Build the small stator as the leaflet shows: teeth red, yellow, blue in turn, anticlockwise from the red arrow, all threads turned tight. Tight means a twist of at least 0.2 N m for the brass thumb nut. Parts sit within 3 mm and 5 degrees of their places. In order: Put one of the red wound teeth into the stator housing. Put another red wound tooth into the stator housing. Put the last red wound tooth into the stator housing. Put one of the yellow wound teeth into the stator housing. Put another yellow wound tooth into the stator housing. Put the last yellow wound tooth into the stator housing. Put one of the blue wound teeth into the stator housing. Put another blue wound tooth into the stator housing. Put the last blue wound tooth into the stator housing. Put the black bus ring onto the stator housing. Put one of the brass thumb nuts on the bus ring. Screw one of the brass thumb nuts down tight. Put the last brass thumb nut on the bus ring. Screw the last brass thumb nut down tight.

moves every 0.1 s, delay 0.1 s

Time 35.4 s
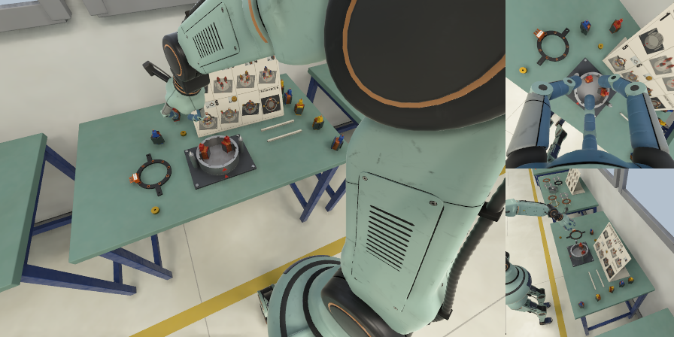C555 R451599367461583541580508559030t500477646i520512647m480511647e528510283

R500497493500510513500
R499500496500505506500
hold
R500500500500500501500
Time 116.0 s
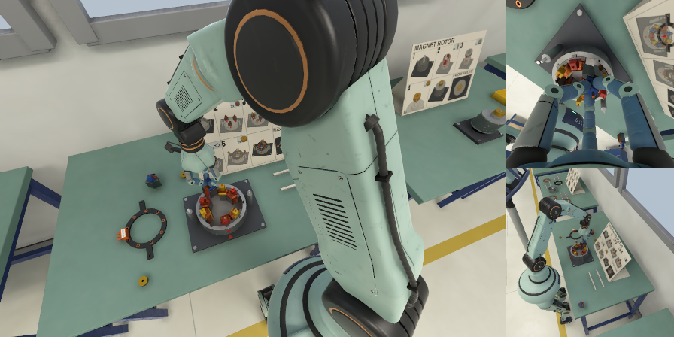C555 R465639334506599488578503563008t500492645i513506646m488506645e511521296

Ri482495490
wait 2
R499500499502500499500i482496491
R498501499505500498500t500505497
R497503499506499497500
R497505499504499498500
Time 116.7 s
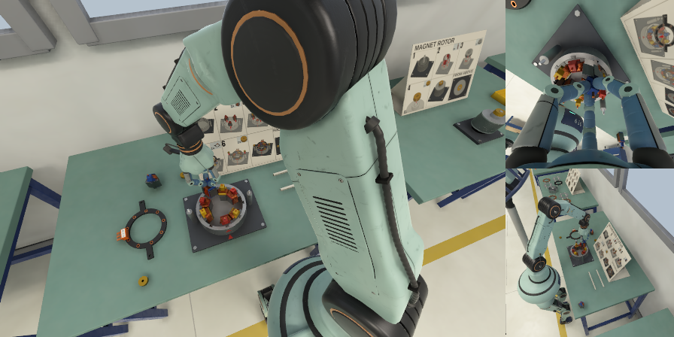C555 R464640333508599492578499563008t500492645i513507646m488506646e510521295

R498507499502500499500
R500507500
R501506500
R500503500
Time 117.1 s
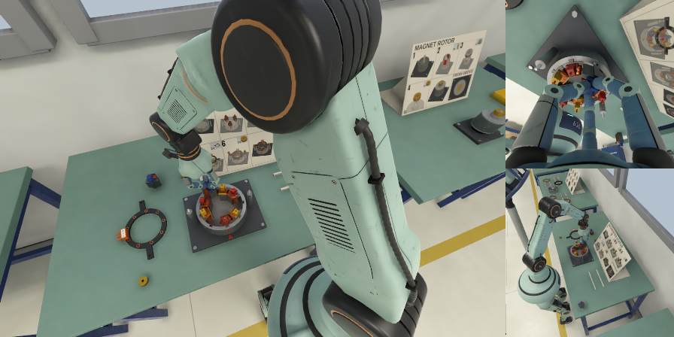C555 R464643333510599495577495563008t500492645i513506646m488506645e508522295

R500501500
hold
hold
hold
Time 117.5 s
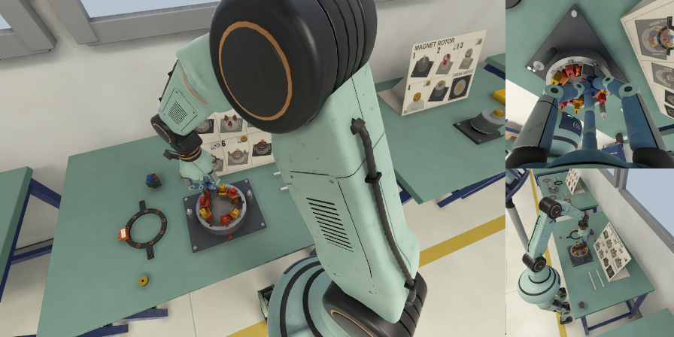C555 R464644333510599495577496563008t500492645i513506646m488506645e508522295

Rt501504498m519495490
hold
hold
hold
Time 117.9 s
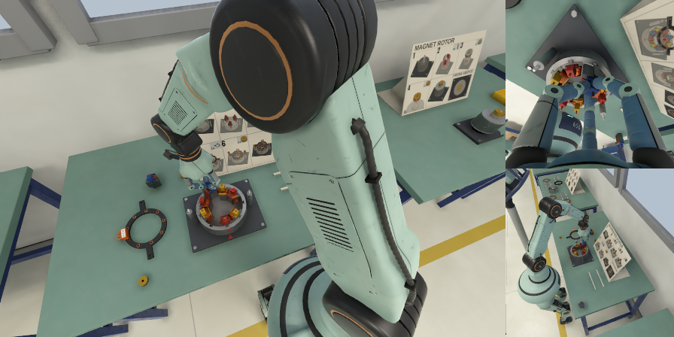C555 R464644333510599495577496563008t500492645i513506646m488506646e508522295

R500499500501499499500t501504498
R500500500t501504498
R500501499t501504498
R500502500m519495489
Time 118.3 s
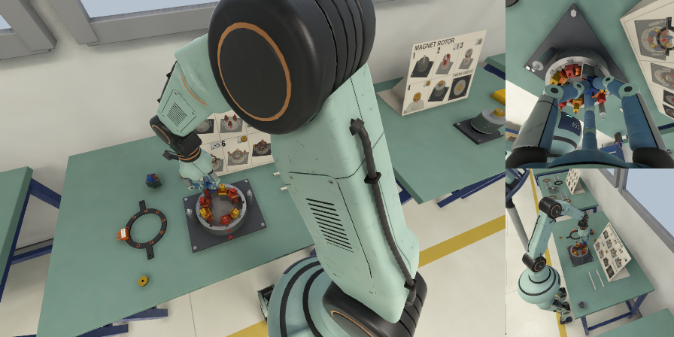C555 R464644333510599496577494564008t500492645i513506646m488506646e508522295

R500502500t501504498i482496490
R500503500t501504498
R500504500t501504498
R500504500t501504498i482497491
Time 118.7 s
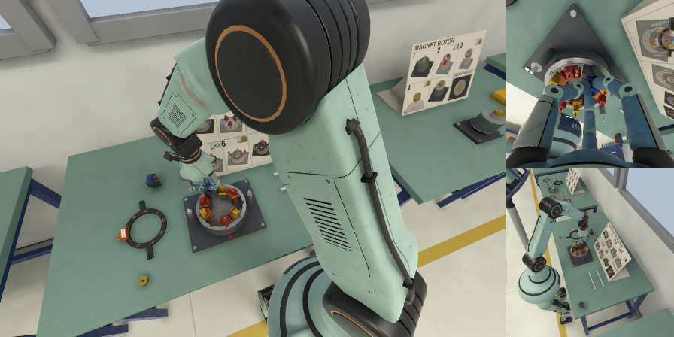C555 R464646333510599496577494564008t500492645i513506646m488506645e507523295

R500504500t501504498
R500504499t501504498
R500505499t501504498m519496490
R500505500t501504498
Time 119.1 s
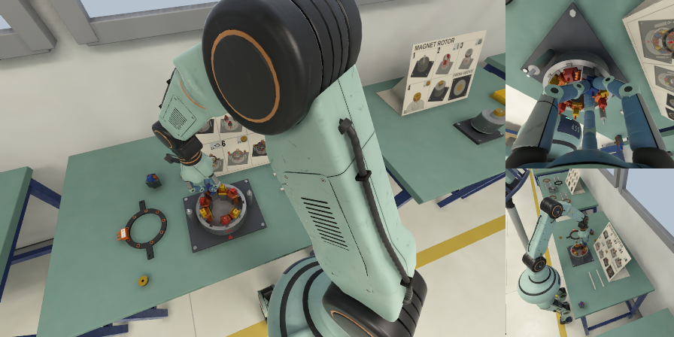C555 R464648333510599496577494564008t500492645i513507646m488506645e506524296

R500504500t501503498
R500504500t501503498
R500504500t501503498
R500504500
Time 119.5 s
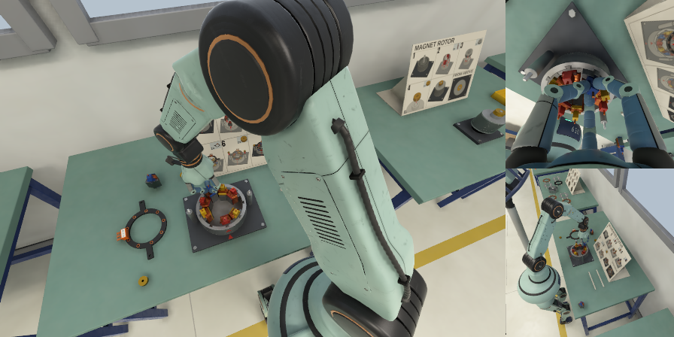C555 R464650333510599496577494564008t500492645i513507646m488506645e505525297

R500505500t501503499
R500505500t501503499
R500504500t501503499
R500504500t501503498m519496489
